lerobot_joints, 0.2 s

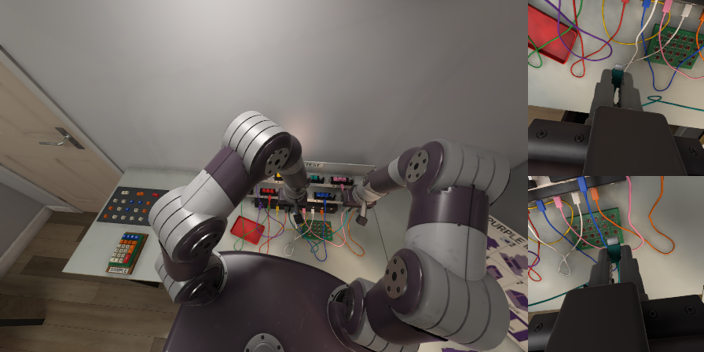R joints 7 10 47 98 12 19 -26, 415 -221 230, 13 5 -99, 13 -99 -3, 13. L joints -34 20 33 103 -8 21 50, 363 -4 229, 7 1 -100, 14 -99 0, 11. Torso joints 843. Base. Camera 14 15 909, 57 13 -81, 22 -97 0
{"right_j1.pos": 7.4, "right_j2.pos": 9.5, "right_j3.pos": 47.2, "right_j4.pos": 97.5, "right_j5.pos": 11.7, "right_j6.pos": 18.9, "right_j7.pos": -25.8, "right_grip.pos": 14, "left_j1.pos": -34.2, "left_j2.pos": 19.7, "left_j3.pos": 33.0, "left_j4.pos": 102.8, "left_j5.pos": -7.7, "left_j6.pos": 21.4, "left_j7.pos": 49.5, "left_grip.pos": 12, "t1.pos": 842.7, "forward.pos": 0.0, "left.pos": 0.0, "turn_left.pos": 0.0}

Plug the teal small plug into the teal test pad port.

{"right_j1.pos": 7.4, "right_j2.pos": 9.5, "right_j3.pos": 47.2, "right_j4.pos": 97.6, "right_j5.pos": 11.7, "right_j6.pos": 18.9, "right_j7.pos": -25.8, "right_grip.pos": 0, "left_j1.pos": -34.2, "left_j2.pos": 19.7, "left_j3.pos": 33.0, "left_j4.pos": 102.8, "left_j5.pos": -7.7, "left_j6.pos": 21.4, "left_j7.pos": 49.5, "left_grip.pos": 0, "t1.pos": 842.8, "forward.pos": 0.0, "left.pos": 0.0, "turn_left.pos": 0.0}
